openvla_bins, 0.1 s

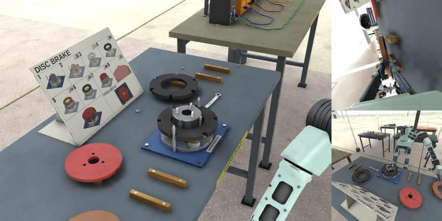R -111 311 840, -93 -3 37, 17 86 48, 13. Base. Camera 758, -3 -84 -53

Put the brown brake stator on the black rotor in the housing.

128 126 127 129 126 130 0 128 128 128
